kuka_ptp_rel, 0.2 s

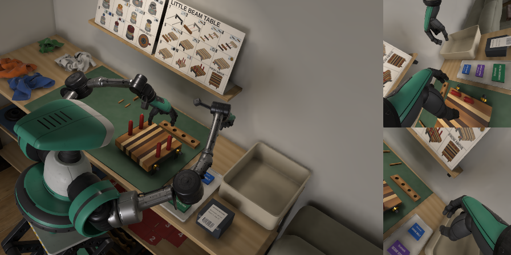R joints 121 32 -90 65 96 -72 10, 658 -134 1139, 0 0 -100, 90 43 0, 26, tips 15 26 125, 24 68 126, 7 67 125, -10 40 66, -21 39 60. L joints 105 39 -66 108 79 -86 38, 497 45 1117, 1 0 -100, -86 51 -1, 80, tips 15 1 124, 23 -94 126, 6 -94 125, -10 -41 66, -21 -39 59. Torso joints 216. Base. Camera -320 -886 2232, 55 50 -67, 76 -64 14

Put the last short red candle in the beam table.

END
